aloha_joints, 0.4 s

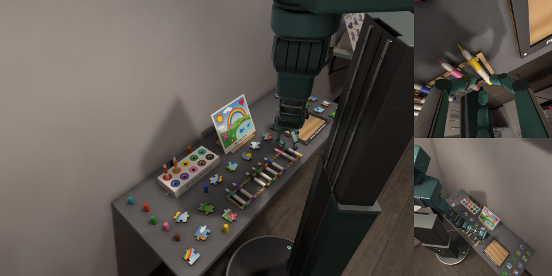R joints 104 26 56 18 -94 90, -36 -366 51, -32 28 -91, -92 14 36, 30, tips 0 -24 153, 20 12 153, -20 12 152. Torso joints 817. Base. Camera 204 564 873, 12 -76 -64, -99 -11 -7
[1.824, 0.449, 0.974, 0.314, -1.640, 1.571, 0.21, 0.000, -0.024, 0.153, 0.020, 0.012, 0.153, -0.020, 0.012, 0.152, 0.817, 0.000, 0.000, 0.000]

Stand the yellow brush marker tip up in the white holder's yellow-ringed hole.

[1.816, 0.485, 0.814, 0.307, -1.516, 1.541, 0.20, 0.000, -0.024, 0.153, 0.020, 0.012, 0.153, -0.020, 0.012, 0.152, 0.817, 0.000, 0.000, 0.000]
